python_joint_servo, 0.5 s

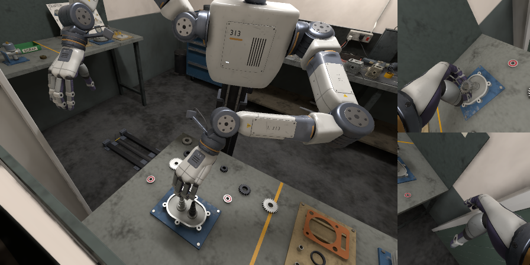R joints 9 138 -44 122 -34 11 156, 389 -489 271, 0 0 -100, 100 0 0, 96, tips 15 -12 123, 21 106 124, 4 106 125, -13 107 122, -28 104 102. L joints 69 12 -85 94 41 -67 52, 531 -110 116, 0 0 -100, -83 56 0, 34, tips 15 -23 124, 21 -72 126, 4 -71 126, -12 -66 122, -28 -68 109. Torso joints 780. Base. Camera 843 -54 607, -74 -9 -66, -18 98 7
right.servo_j([0.164, 2.414, -0.762, 2.136, -0.585, 0.194, 2.720])
right.gripper.move(0.096)
right.move_thumb(0.015, -0.012, 0.123)
right.move_index(0.021, 0.106, 0.124)
right.move_middle(0.004, 0.106, 0.125)
right.move_ring(-0.013, 0.107, 0.122)
right.move_little(-0.028, 0.104, 0.102)
left.servo_j([1.200, 0.203, -1.487, 1.638, 0.715, -1.172, 0.912])
left.gripper.move(0.034)
left.move_thumb(0.015, -0.023, 0.124)
left.move_index(0.021, -0.072, 0.126)
left.move_middle(0.004, -0.071, 0.126)
left.move_ring(-0.012, -0.066, 0.122)
left.move_little(-0.028, -0.068, 0.109)
torso.move(0.780)
base.move(0.000, 0.000, 0.000)

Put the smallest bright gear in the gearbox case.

right.servo_j([0.165, 2.412, -0.764, 2.135, -0.585, 0.194, 2.719])
left.servo_j([1.205, 0.160, -1.481, 1.543, 0.734, -1.132, 0.861])
left.gripper.move(0.019)
left.move_thumb(0.016, -0.030, 0.123)
left.move_index(0.020, -0.066, 0.125)
left.move_middle(0.004, -0.067, 0.124)
left.move_little(-0.027, -0.067, 0.109)
